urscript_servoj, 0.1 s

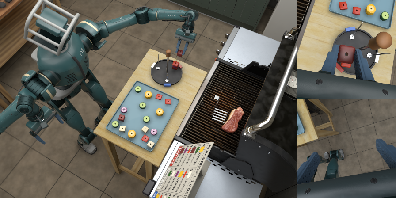R joints 156 82 -106 121 -66 114 -137, 303 -361 285, 29 -1 -96, 0 -100 1, 110. L joints 101 56 -79 47 -62 105 -80, 532 425 204, 9 -57 -82, -99 -15 0, 30. Torso joints 414. Base. Camera 943 -515 1453, -27 40 -87, 83 56 0
servoj([2.7179, 1.4309, -1.8420, 2.1180, -1.1606, 1.9938, -2.3880]) # right
rq_move(0) # right
servoj([1.7585, 0.9803, -1.3859, 0.8238, -1.0878, 1.8408, -1.3952]) # left
rq_move(185) # left
set_torso([0.414])
set_base([0.000, 0.000, 0.0000])

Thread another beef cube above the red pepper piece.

servoj([2.7173, 1.4306, -1.8424, 2.1171, -1.1613, 1.9933, -2.3888]) # right
servoj([1.7554, 1.0446, -1.3839, 0.8282, -1.1055, 1.8716, -1.4429]) # left
rq_move(198) # left
